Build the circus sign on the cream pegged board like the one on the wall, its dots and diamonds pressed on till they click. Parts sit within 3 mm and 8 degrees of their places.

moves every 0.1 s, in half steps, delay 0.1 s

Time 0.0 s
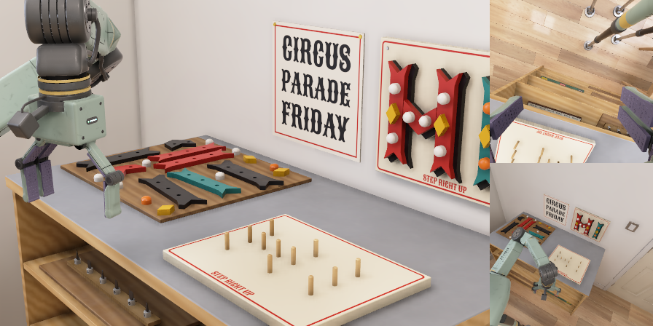C518 R444588481500600500416500555120e434552567

hold
B504500501
B513502504
B526504508
B540506512
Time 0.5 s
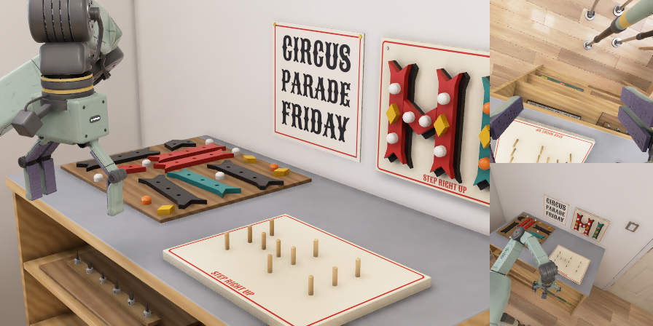C518 R445588484500600500416500554120e434552569

B551507515
B559508517
B564509519
B568510520
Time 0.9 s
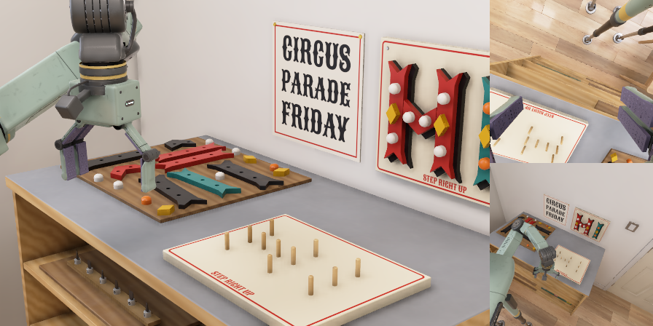C518 R453588508500600500414500550120e438552590

B566510519
B561509518
B554508516
B546507514
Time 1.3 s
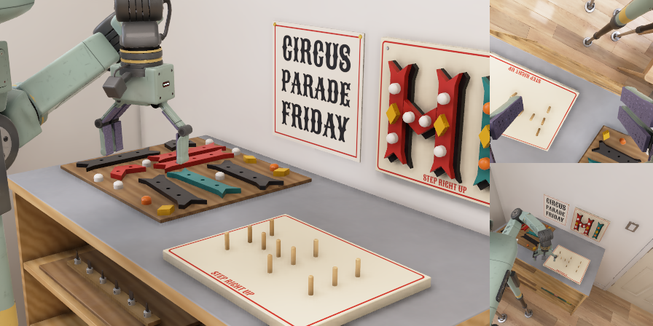C518 R462588542500600500411500545120e442552627

B533505510
B520503506
hold
hold
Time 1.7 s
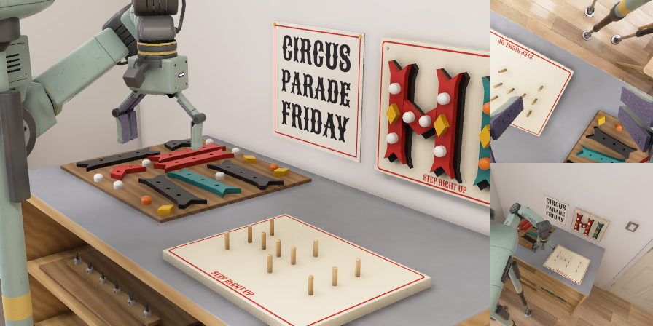C518 R465589554500600500410500543120e443552638

hold
hold
hold
hold
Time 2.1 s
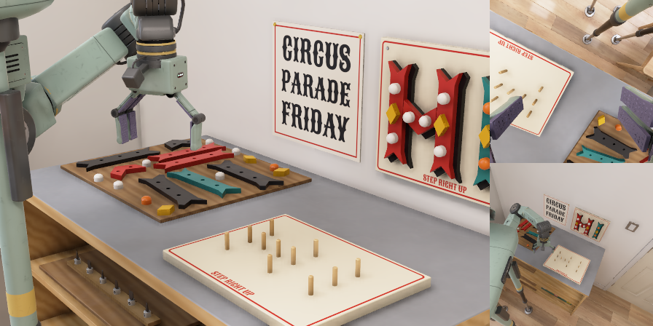C518 R465588553500600500410500543120e443552637

hold
R500506516500500500460
R499514537500498500460
R498522566500488500460
R496528585500476500460e423518562
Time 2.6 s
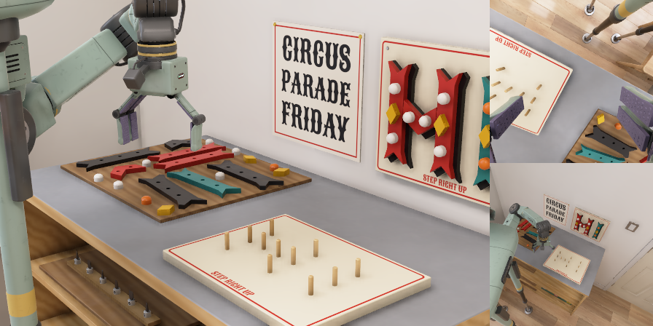C518 R465590558500600500409500542114e439556643

R496532594500468500460e400504562
R496532594500464500460e398508556
R496532594500462500464
R496532592500462500500
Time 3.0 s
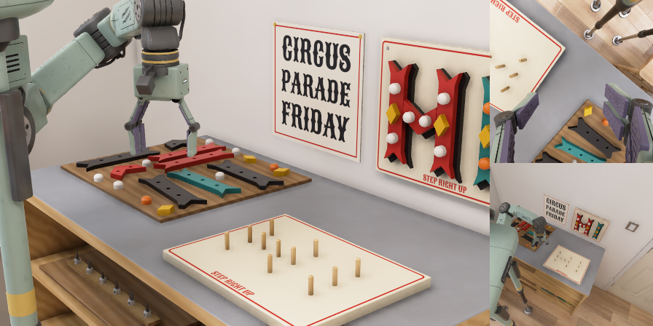C518 R464597576500600499402500521079e419559654

R496532592502462501500e400496529
R495530590502464501500e400488520
R496530592502462500500
R498532593500462500500
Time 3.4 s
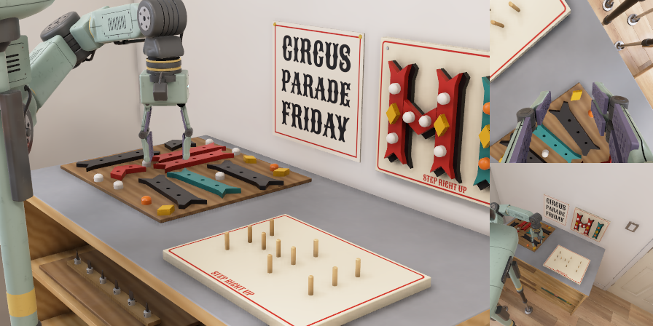C518 R463603595500600500400500494057e399561660

R498534591500462500500
R498534591502462500500
R495536590502462500500
R497542587502464500500
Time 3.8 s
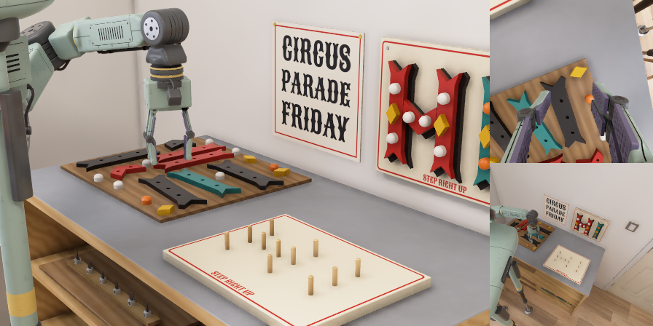C518 R462610614500600500405500467057e386566662

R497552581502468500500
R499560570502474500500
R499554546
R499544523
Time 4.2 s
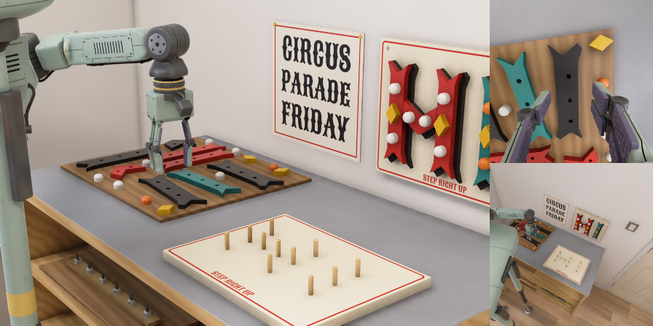C518 R462621630500600500414500448057e378572663

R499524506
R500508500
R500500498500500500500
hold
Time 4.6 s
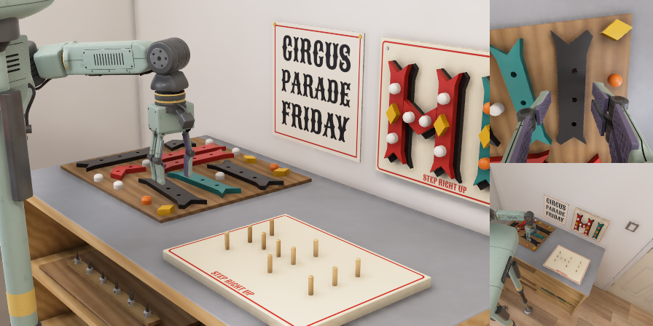C518 R461626632500600500414500448057e377574663

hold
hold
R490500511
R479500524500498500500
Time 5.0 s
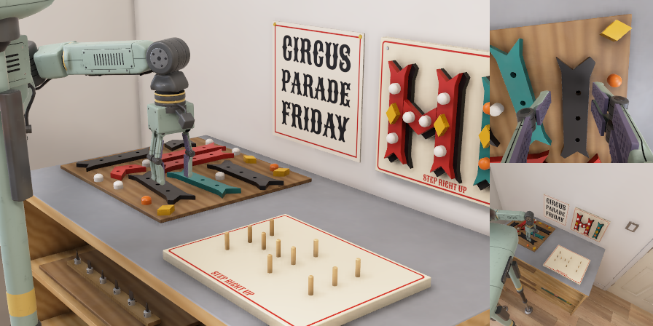C518 R461626632500600500414500448057e376574663

R473500531
R474500527
R483500516
hold
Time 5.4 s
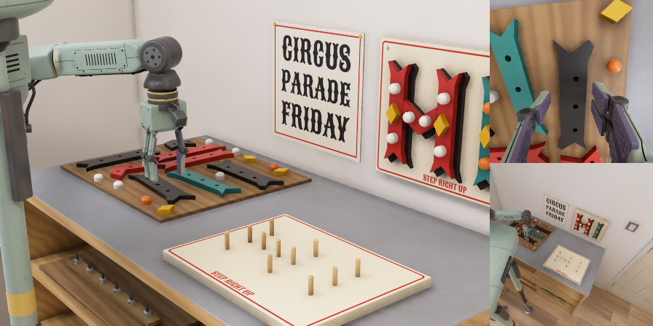C518 R456626637500600500415500447057e369575661

hold
hold
hold
R499510502
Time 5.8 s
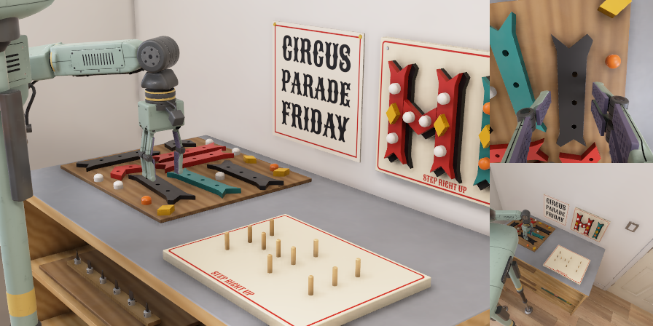C518 R456626637500600500415500447057e369575661

R497520505
R497528505
R499532502
R500530500
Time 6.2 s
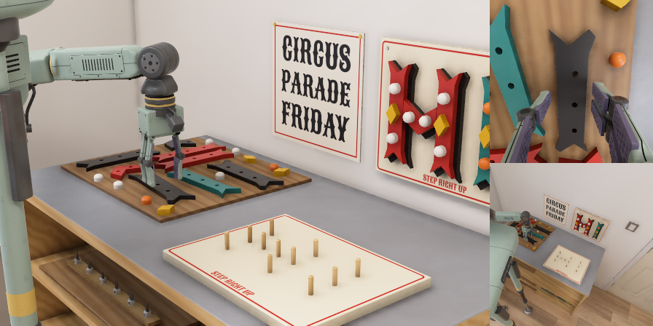C518 R455631638500600500415500448057e369578662

R500524500
R500512500
hold
hold
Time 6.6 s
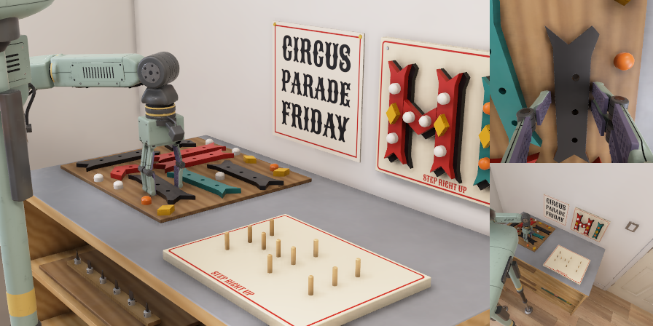C518 R455634638500600500415500447057e368579662

R500500500500500500478
hold
hold
hold
hold
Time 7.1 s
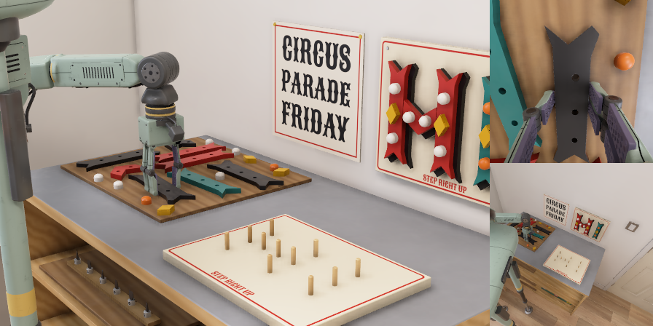C518 R455634638500600500415500447045e368579662

hold
R500496500
R500480500
R501460498
